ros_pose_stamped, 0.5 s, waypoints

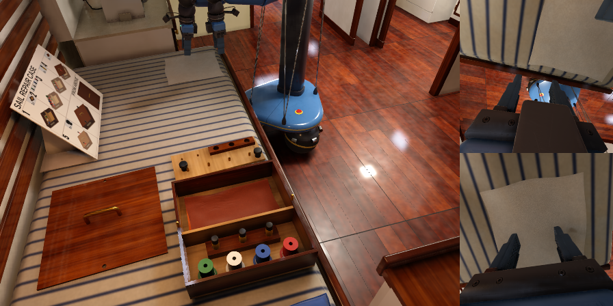R 569 -253 824, 12 -12 -99, -70 -71 0, 64. L 549 -80 857, 0 0 -100, -67 -74 0, 54. Base. Camera 1604 677 1484, -58 -42 -70, -53 85 -7
right_pose: {position: {x: 0.5688, y: -0.2528, z: 0.8245}, orientation: {x: 0.922, y: -0.378, z: 0.079, w: 0.035}}
right_gripper: {position: 0.0638}
left_pose: {position: {x: 0.5493, y: -0.0801, z: 0.8571}, orientation: {x: -0.934, y: 0.357, z: -0.001, w: 0.001}}
left_gripper: {position: 0.0536}
base: {forward: 0.0000, left: 0.0000, turn_left: 0.000}

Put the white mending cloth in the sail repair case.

right_pose: {position: {x: 0.6289, y: -0.3138, z: 0.8390}, orientation: {x: 0.920, y: -0.392, z: -0.003, w: 0.003}}
right_gripper: {position: 0.0558}
left_pose: {position: {x: 0.4930, y: -0.1690, z: 0.8418}, orientation: {x: -0.921, y: 0.389, z: -0.003, w: 0.000}}
base: {forward: 0.0001, left: 0.0000, turn_left: 0.000}
